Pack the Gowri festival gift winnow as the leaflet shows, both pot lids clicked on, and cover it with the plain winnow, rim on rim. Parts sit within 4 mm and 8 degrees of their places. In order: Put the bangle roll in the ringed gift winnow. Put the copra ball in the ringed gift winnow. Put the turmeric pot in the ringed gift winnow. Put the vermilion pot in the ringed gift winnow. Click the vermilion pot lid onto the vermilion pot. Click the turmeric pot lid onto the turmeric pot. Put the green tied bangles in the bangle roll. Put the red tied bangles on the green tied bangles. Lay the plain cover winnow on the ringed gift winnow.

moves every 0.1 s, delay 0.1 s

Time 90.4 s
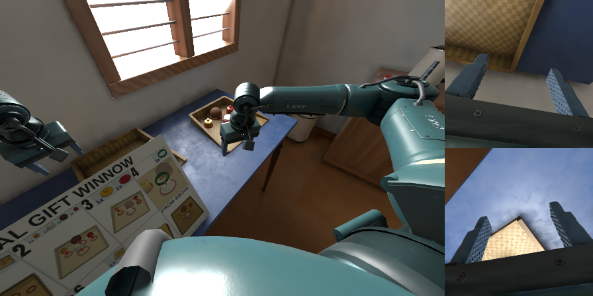C545 R513605349494598516407500463076e589543324 L387592324474594522435500424076e376525243

B497507496
B498505497
hold
hold
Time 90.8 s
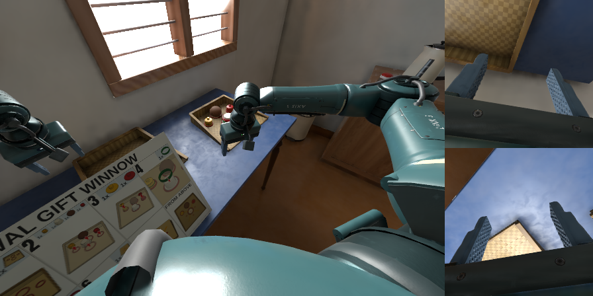C545 R513605349494598516407500463076e589543324 L387592324474594522435500424076e376525243

hold
L497516501507501499487
L494533501514502498474
L492541500516502497500
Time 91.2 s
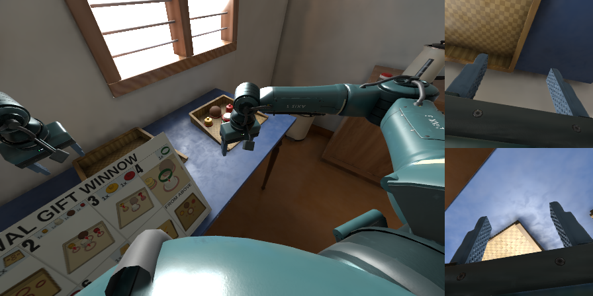C545 R512605349494598516407500463076e589543324 L387595324474593526435503424076e375526242

L494539501516502497473
L495541501514502498500
L495540499510502499500
L497526499505501499500
